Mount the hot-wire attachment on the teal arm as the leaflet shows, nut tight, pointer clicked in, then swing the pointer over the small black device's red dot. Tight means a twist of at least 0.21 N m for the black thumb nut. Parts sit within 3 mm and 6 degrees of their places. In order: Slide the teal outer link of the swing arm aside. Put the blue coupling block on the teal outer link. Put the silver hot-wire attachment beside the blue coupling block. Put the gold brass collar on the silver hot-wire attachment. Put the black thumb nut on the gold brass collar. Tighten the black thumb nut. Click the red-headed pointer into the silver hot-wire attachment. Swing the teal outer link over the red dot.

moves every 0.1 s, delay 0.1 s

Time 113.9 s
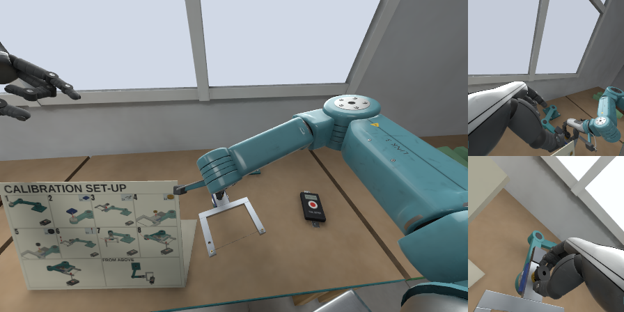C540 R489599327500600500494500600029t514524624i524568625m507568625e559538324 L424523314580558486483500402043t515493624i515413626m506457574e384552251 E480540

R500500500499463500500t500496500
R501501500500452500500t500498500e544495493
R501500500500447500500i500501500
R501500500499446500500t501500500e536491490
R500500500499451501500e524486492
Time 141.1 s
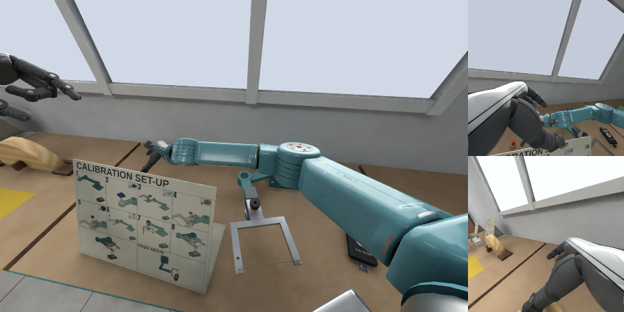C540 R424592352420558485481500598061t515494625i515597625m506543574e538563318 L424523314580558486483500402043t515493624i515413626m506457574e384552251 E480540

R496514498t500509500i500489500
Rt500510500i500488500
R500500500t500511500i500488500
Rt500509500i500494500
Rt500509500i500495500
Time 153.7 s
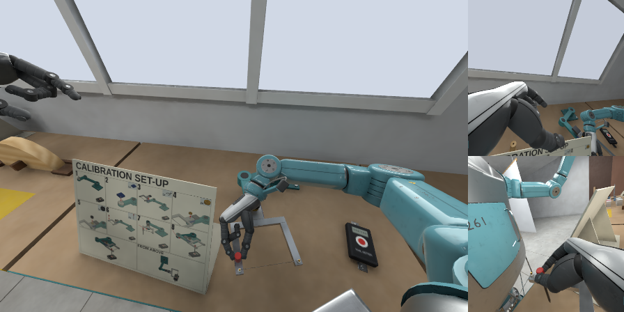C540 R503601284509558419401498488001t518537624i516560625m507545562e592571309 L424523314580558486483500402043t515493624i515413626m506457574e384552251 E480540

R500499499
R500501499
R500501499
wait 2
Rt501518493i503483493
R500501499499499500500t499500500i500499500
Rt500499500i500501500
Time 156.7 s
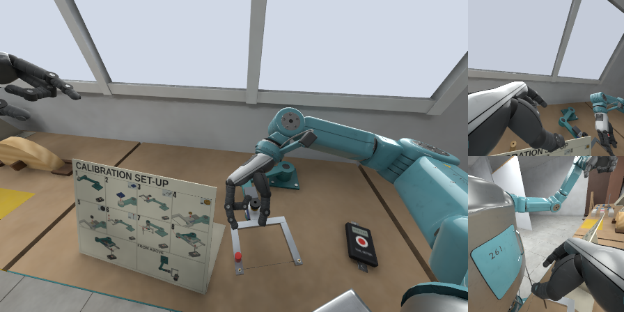C540 R508573289507567427401499490028t515518625i515578627m506543581e596556311 L424523314580558486483500402043t515493624i515413626m506457574e384552251 E480540

Rt500474498i505523498m498559538
Ri505515497m500552518
Rm501525502
Rm501510499
hold
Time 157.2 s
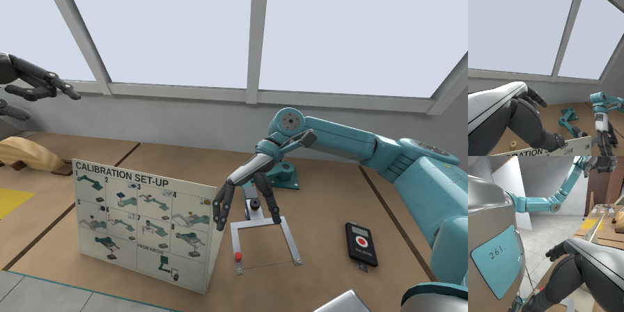C540 R508573289507567427401499490096t515489623i521603625m504603625e596556311 L424523314580558486483500402043t515493624i515413626m506457574e384552251 E480540

hold
R502503509508500500500t500508501i500498500m500496500
R504507518515500501500t500514501i500493500m500490500
R505508522518500502500t500516501i500490500m500488500
R505508522518499502500t500514500m500488500
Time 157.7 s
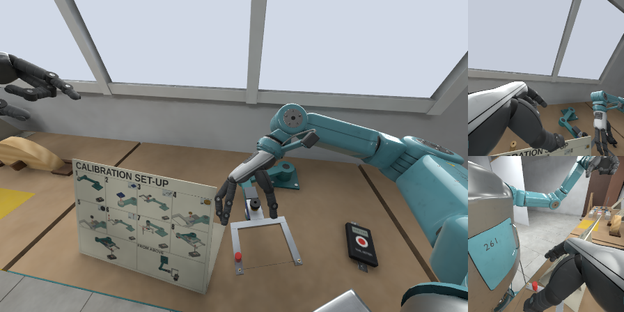C540 R509576296506579439401499490080t515501624i521595626m504597625e598554311 L424523314580558486483500402043t515493624i515413626m506457574e384552251 E480540

R504509522519499501500t500507500i500491499m500488500
R504510521519500501500t500507500i500490500m500489500
R505509521519500502500t500512500i500494500m500498500
R505509521518499502500t500503500i500499500m500499500
R505509521518499502500t500502500i500498500m500498500
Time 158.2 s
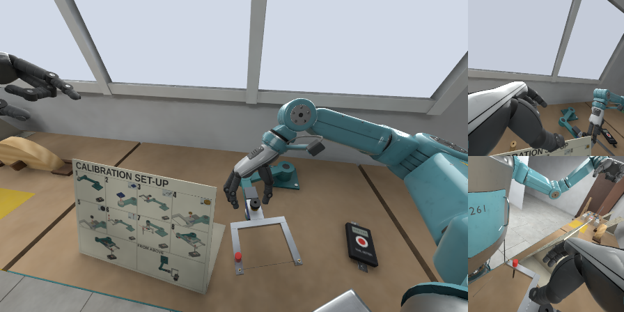C540 R511581307504594465401500489056t515514624i521584625m504585625e600552310 L424523314580558486483500402043t515493624i515413626m506457574e384552251 E480540

R505510521518500502500t500496500
R505510520519500502500
R505511520519499502500t500498500e510496493
R505513521518499502500
R505518521517500502500
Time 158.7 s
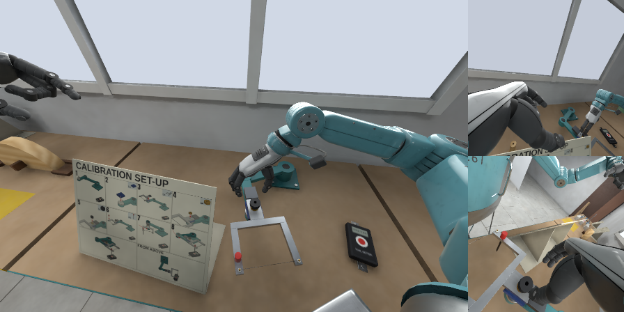C540 R514587319501600498401501488056t515512624i521583626m504583625e604551307 L424523314580558486483500402043t515493624i515413626m506457574e384552251 E480540

R504528516514500502500
R503536511511500501500
R502534506507500500500
R501526503
R500513501
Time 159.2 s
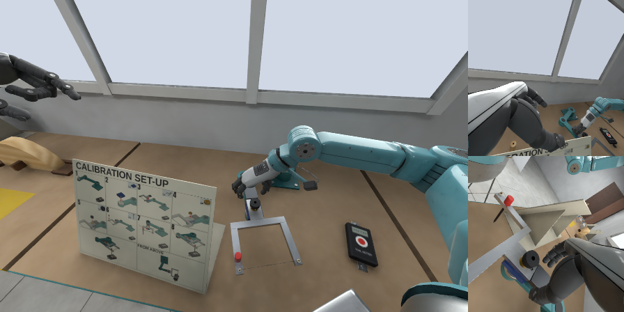C540 R515602326499598517401501488056t515511624i521583626m504583625e608555303 L424523314580558486483500402043t515493624i515413626m506457574e384552251 E480540

R500505500
hold
hold
hold
R500507500
R500515500
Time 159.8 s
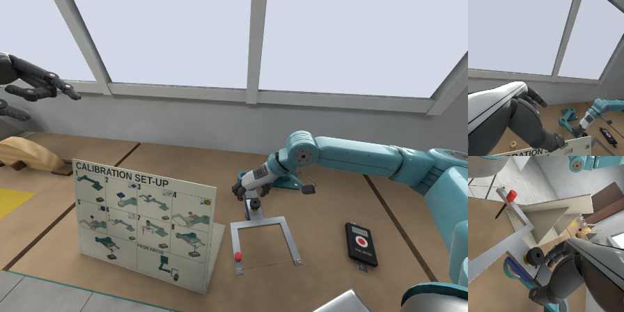C540 R515604327499598518401501488056t515511624i521583626m504583625e608556303 L424523314580558486483500402043t515493624i515413626m506457574e384552251 E480540

R500518499
R500516499
R500513500500499501500
R500510500
R500506500500500500500
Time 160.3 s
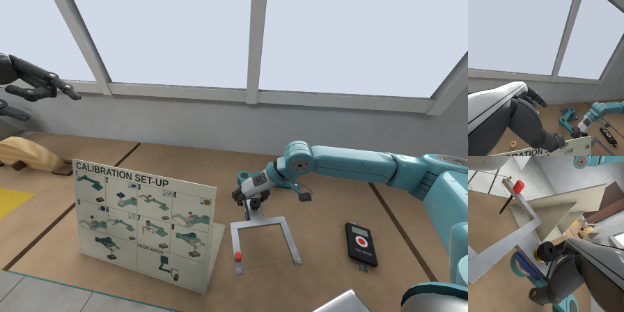C540 R515612326498598517401501487056t515511624i521583626m504583625e607559302 L424523314580558486483500402043t515493624i515413626m506457574e384552251 E480540

hold
hold
hold
Rt500505500i500495500m500495500
hold
Rt500505500i500495500m500495500
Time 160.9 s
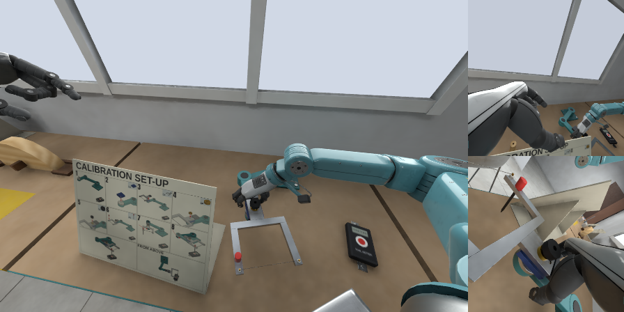C540 R515613326498598517401501487052t515513624i521580626m505580625e607560302 L424523314580558486483500402043t515493624i515413626m506457574e384552251 E480540

Rt500504500i500495500m500495500
Rt500504500i500495500m500495500
Ri500494500m500495500
Rt500504500i500494500m500495500
Rt500504500i500497500m500495500
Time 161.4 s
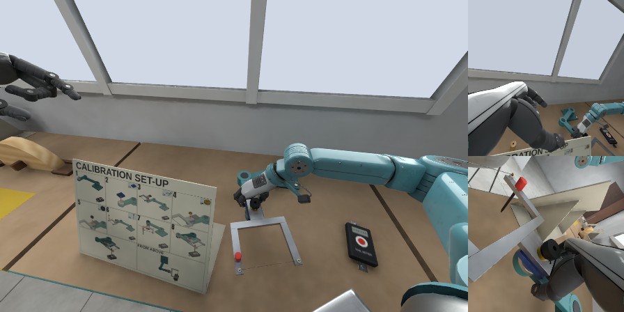C540 R515613326498598517401501487039t515519624i521573626m505573625e607560302 L424523314580558486483500402043t515493624i515413626m506457574e384552251 E480540

Rt500504500i500500499m499500500
Rt500499500i500498500m500499500
Rt501513497i500488497m500494498
Rt502526492i500479494m500489496
Rt503536487i499474491m500486495
R502500500500499500500
R505500501500496500500i499475492
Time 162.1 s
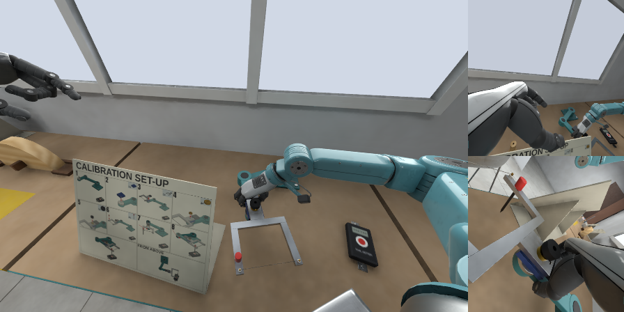C540 R515613326498598517401501487032t515523624i521570625m504571625e607560302 L424523314580558486483500402043t515493624i515413626m506457574e384552251 E480540

R510500502500491500500m501486495
R516500504500487500500i500473491
R519500505500484499500
R519500507500483499500
R518500507500483500500
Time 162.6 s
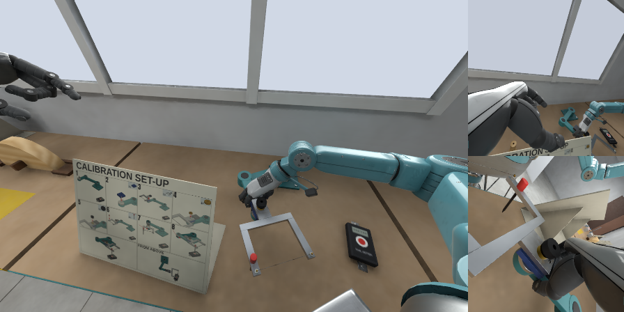C540 R520613327495598517404500470031t516525624i522571626m505571625e609558301 L424523314581558486483500402043t515493624i515413626m506457574e384552251 E480540

R518500509500483500500
R518500510501483499500
R517500511501483499500e496496505
R515500510500485500500
R511500509500488500500
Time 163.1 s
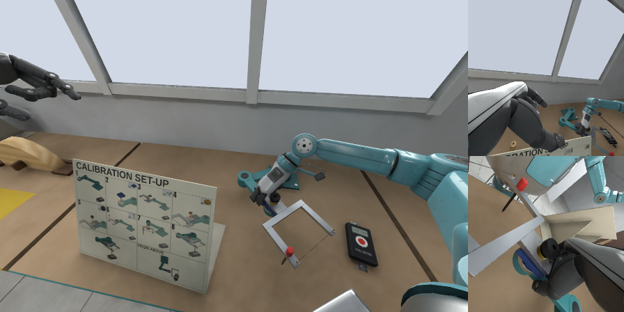C540 R528613331490598515418500443031t517525624i523571626m505571625e609557302 L424523314581558486483500402043t515493624i515413626m506457574e384552251 E480540

R510500505500491500500
R511500500501492499500
R516500494500490499500
R522500489500486500500
R527500488500484500500
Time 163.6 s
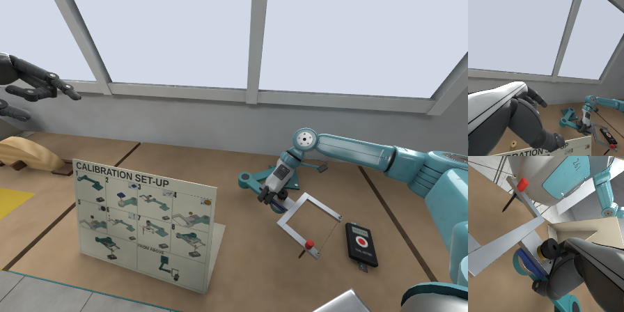C540 R533613332488598513429500430031t517524624i523571626m505571625e608557302 L424523314581558486483500402043t515493624i515413626m506457574e384552251 E480540

R529500489500483499500
R530500491500483499500
R530500492500482499500
R530500494500482499500
R531500496500482500500
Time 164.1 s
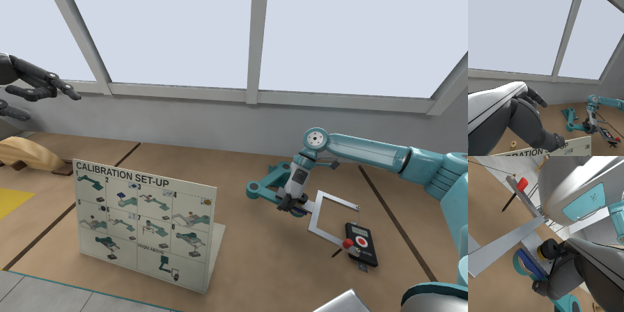C540 R546613327484598509452500412031t516524624i523571626m505571625e613555299 L424523314581558486483500402043t515493624i515413626m506457574e384552251 E480540

R531500498500483500500
R531500499500483499500
R528500501500484499500
R522500502500488499500
R514500501500492499500
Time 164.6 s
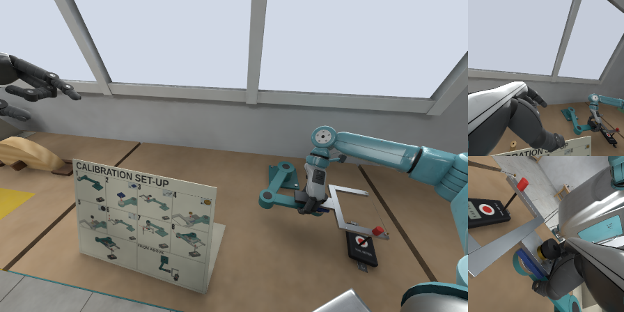C540 R560613325482598504480500402031t516524624i523571626m505571625e615554297 L424523314581558486483500402043t515493624i515413626m506457574e384552251 E480540

R507500501
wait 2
R502500501
R502500502
R502500502501499500500
hold
